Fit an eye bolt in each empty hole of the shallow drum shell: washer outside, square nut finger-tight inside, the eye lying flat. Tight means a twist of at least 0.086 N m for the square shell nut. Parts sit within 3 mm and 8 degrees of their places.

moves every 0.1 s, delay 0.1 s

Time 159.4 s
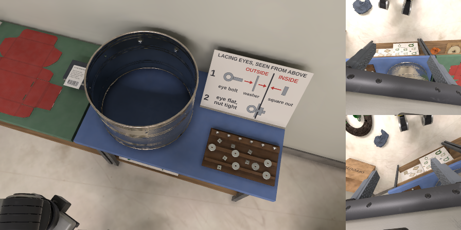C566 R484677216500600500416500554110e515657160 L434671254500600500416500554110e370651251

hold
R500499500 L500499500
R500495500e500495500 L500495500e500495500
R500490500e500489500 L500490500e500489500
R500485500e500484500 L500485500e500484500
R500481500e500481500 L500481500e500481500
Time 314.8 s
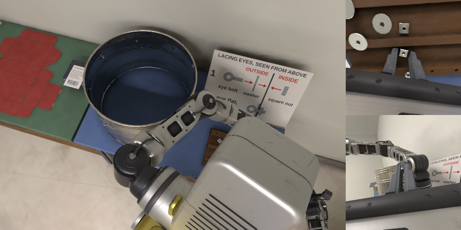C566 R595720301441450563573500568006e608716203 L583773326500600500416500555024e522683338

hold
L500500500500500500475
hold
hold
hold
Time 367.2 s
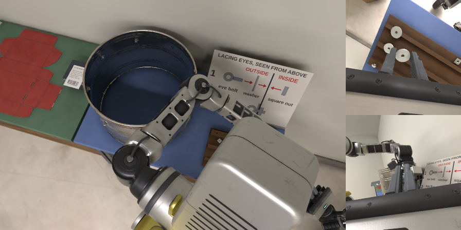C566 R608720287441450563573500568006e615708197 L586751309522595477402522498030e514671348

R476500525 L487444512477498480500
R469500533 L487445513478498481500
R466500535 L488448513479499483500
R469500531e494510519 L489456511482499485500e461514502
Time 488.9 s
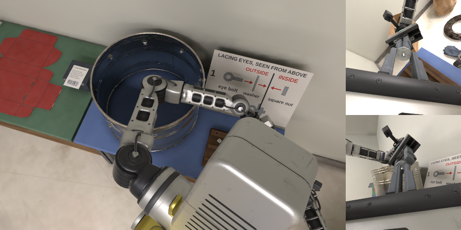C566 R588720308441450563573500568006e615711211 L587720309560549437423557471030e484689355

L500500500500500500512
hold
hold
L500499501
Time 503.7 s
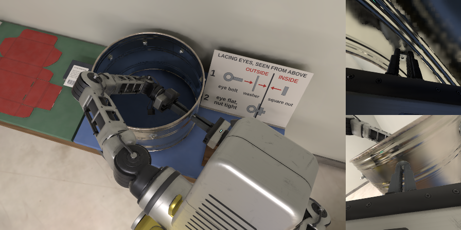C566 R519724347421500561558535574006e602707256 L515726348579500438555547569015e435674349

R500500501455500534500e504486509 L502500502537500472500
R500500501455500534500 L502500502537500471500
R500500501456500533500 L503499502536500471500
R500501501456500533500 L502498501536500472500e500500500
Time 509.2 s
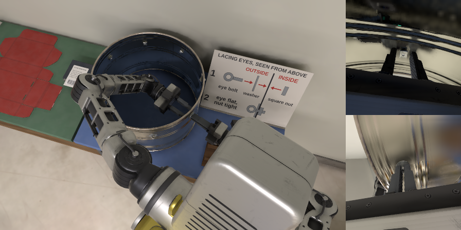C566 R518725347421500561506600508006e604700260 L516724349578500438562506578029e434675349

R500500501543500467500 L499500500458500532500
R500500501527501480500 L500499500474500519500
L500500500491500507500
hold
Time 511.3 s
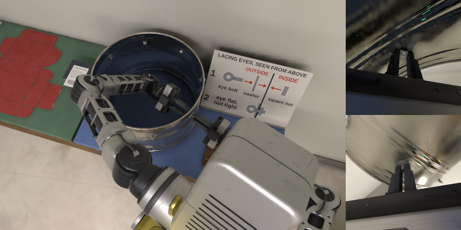C566 R518724347421499561449557436006e604691265 L516724349578501438536417543015e432676347

R500501500453500534500 L501499500544500465500
R499501500454499534500 L500499500544500465500
R499502500454499535500e495487509 L500499500544500465500e500501499
R499501500454500535500 L501499500545500465500
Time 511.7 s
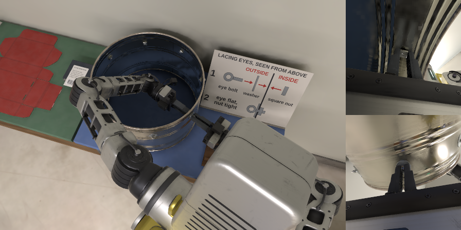C566 R518724347421499562439483422006e603687268 L516724349579501438491401487015e431678346

R500501500453499534500 L501499500545501465500
R499502500453499535500e495489508 L501499500544501465500
R499502500454499535500 L501499500544501465500
R499502500457499532500 L501499500542500468500
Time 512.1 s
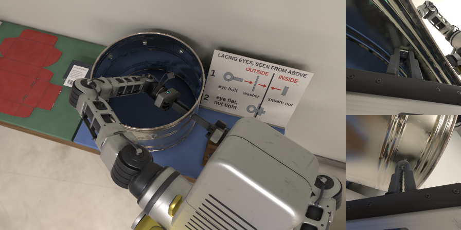C566 R519724348421499562470413461006e602682271 L516724349579501438448447433015e431678346

R499501500473499520500 L500499500526500479500
R499501500490500507500
Re498497502
hold
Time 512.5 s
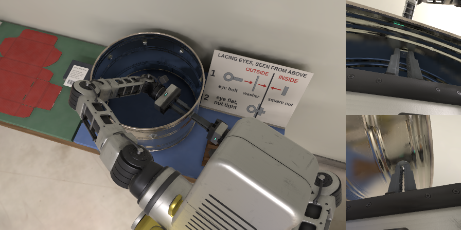C566 R519724348421499562501400500006e601680272 L516724349579501439439495421015e430680345

hold
L501499500500500500514
hold
hold
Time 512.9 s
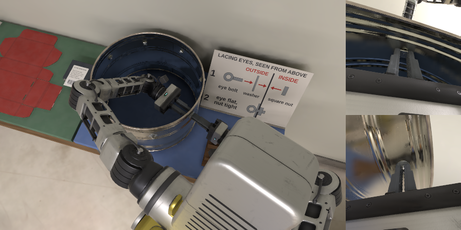C566 R519724348421499562501400500006e601679273 L516724349579501439439495421017e430679345

hold
L499501500
hold
R499500500504500497500 L500501500497500502500
R499500500520500485500 L500500500481500514500
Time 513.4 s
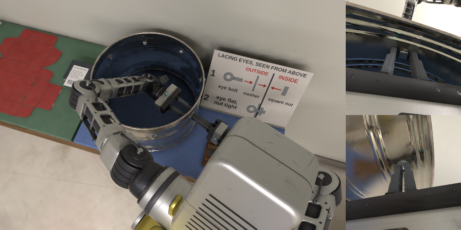C566 R519724348421500562500400499006e601680273 L516724349579501439439495421029e430679345

R499500500537500472500 L500500500464500527500e503495503
R499499500544500466500 L499500500456500533500
R500499500546500465500e503507496 L499500500455500534500
R500500500546500465500 L500501500455500535500
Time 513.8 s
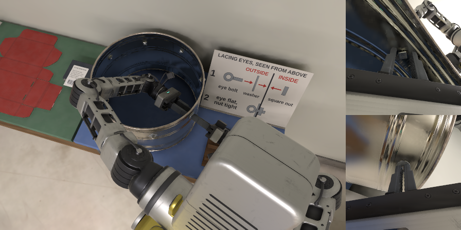C566 R518724348421500562461423450006e602682271 L516724349579500438454434441029e431678346

R500500500546500465500 L500500500455500535500
R499500500546500465500e503511493 L500499500455500535500
R500500500546500465500 L500500500456500534500
R500500500546500465500e502512493 L500500500456500534500e503495503
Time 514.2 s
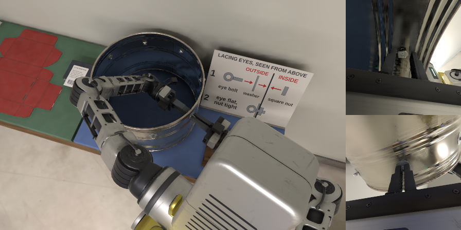C566 R518724347421500561439501421006e603687268 L516724349578501438502400501029e432677347

R500500500547501465500 L500500500455500535500
R500500500547501465500 L500500500455499535500
R500500500546500465500e500513493 L500500500455499534500
R500500500546500465500 L500500500455500534500
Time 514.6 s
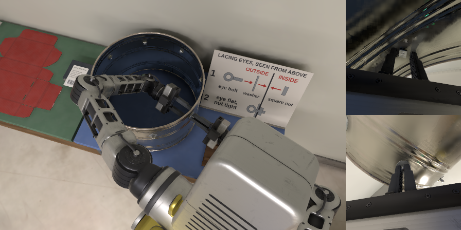C566 R518724347421500562461578451006e604693264 L516724349578501438548436560029e433676348

R500500500546500466500 L500500500455500534500
R500500500546501466500 L500500500456500535500
R500500500546501465500e498513493 L499500500456500535500e504494503
R500500500546501465500 L500500500455500534500
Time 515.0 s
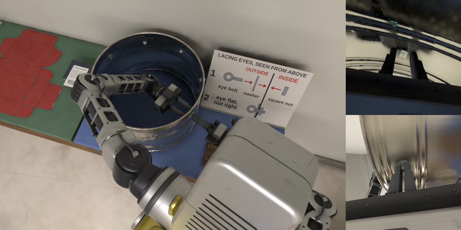C566 R518724347421499562512598516006e604700260 L516724349578500438561516577029e433675348

R500500501543500468500 L501500500458500532500
R500500500526500480500 L500500500474500520500
R500500500509500493500
hold
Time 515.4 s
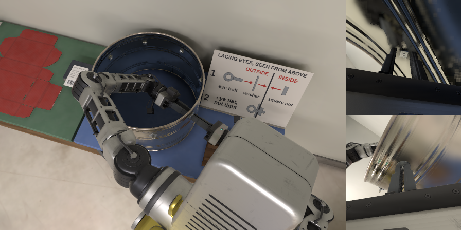C566 R518724347421500562546567558006e603704258 L516724349578500438544570556029e435673349

L500500500500500500500
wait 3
L500500500500500500470
hold
hold
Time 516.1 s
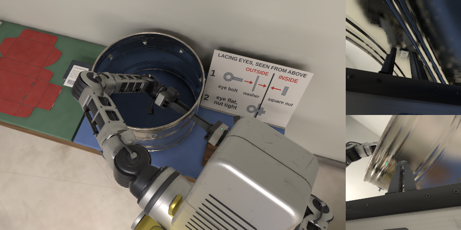C566 R518725347421500561545567559006e603704258 L516724349578500438544570556021e434673349

hold
R500500501497500502500 L500499500503500497500
R500500501481500514500 L500499500519500485500
R500500500463500528500 L500500500536500472500
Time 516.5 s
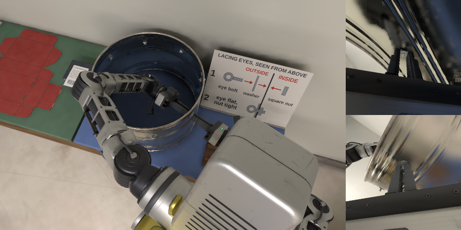C566 R518724347421499561542572555006e603703259 L516724349579500438547565560015e434674349

R500501500455500534500e503486508 L500500499543501467500
R500501500454500534500 L500500500544500466500
R500500501454500534500 L500500500544500465500
R500500501453500535500 L500500500545500465500e500501500
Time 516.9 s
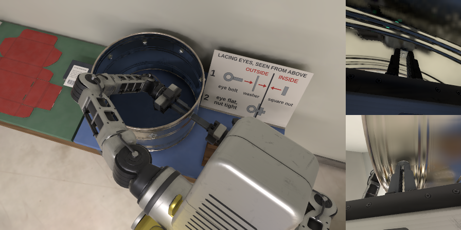C566 R518724347421499561501600503006e604698261 L516724349578500438562500578015e433675348

R500500500453500535500 L500500500545500465500
R500500500454500535500 L500499500545500465500
R500501500454500535500e498484511 L500500500544500466500
R500501500454499535500 L501500500544500466500
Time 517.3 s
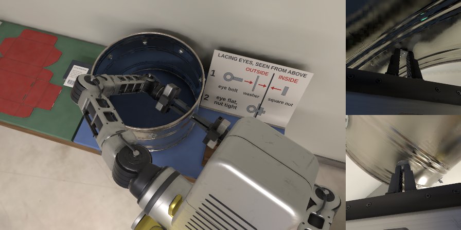C566 R518724347421499562453565441006e604693265 L516724349578501438541424550015e433676348

R500501500454499534500 L501499501545500465500
R500500500454499534500 L501499501545500465500
R499501500454499535500e496485509 L501499501544500465500
R499501500453499535500 L500499501544500465500
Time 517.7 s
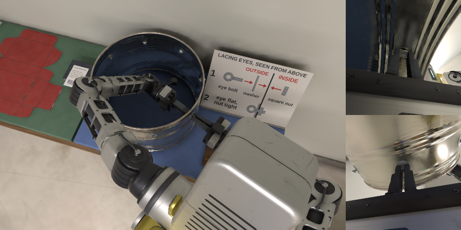C566 R519724348421499562439484422006e603686268 L516724349578502438492401487015e431677347

R499501500453499534500 L501499501545500465500e500500500
R499501500454499534500 L501499501545500465500
R499502500454499535500 L501499501545501465500
R499502500456499532500e496493505 L501499500541501467500
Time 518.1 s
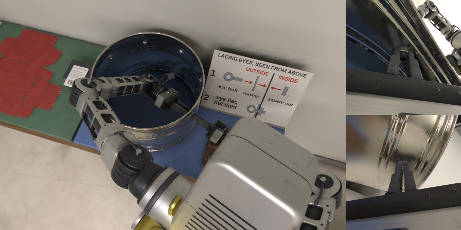C566 R519724348421499562470413460006e602682272 L516724349579501439448447432015e431678346

R499501500473499520500 L500499500525500479500
L500499500509500493500
R499501500498500501500
hold
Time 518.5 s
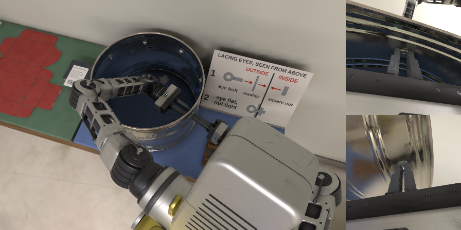C566 R519724348421499562501400499006e601680273 L517724349579502439439496421015e430679345

hold
L500499500499500499514
hold
hold
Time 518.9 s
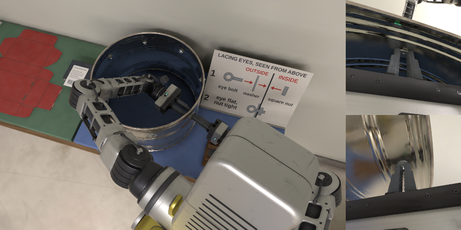C566 R519724348422499562501400500006e601680273 L517724349579501439439495421023e430679345

hold
hold
Re502505497
R499500500504500497500 L500500500497500503500
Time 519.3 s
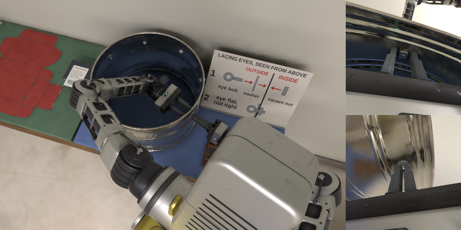C566 R519724348421500562501400500006e601681272 L517724349579500439439495421029e431679345

R499500500520500485500 L500500500481500515500
R500500500537500472500 L500500500464500527500
R500499500545500466500 L500500500457500533500
R500499500546500465500e503508495 L500500500456500534500
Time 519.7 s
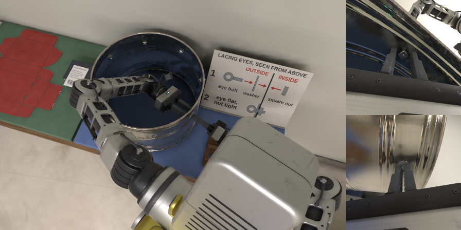C566 R518724348421499562472411464006e602684270 L517724349579501439447451431029e431679346

R499500500546500465500 L500500500455500534500
R500500500546500465500 L500500500455500535500e503496503
R500500500546500465500 L500500500455500535500
R500500500546501465500 L500500500455499534500
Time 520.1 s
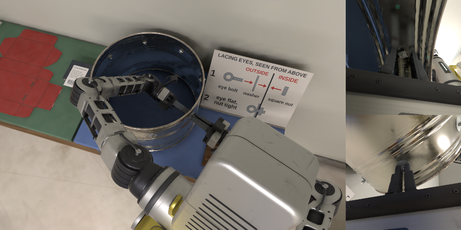C566 R518724347421499561440479422006e603688267 L517724349578501438488402484029e432678347

R500500500546501465500 L500500500455499534500
R499500500546500465500e500514492 L500500500456500535500
R500500500546500465500 L500500500455500535500e504495504
R500500500546500466500 L500500500455500534500
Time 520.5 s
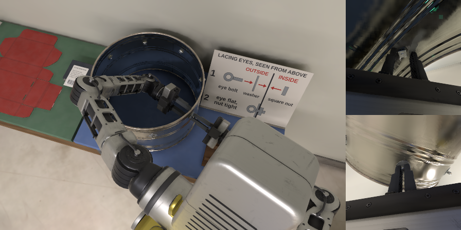C566 R518724347421500561452562438006e604695263 L517724349578501438539421548029e432677347

R500500500546500466500 L500499500455500534500
R500500500546501465500 L500500500455500534500
R500500500546501465500e497512493 L500500499455500534500
R500500500546500466500 L500500500456500535500
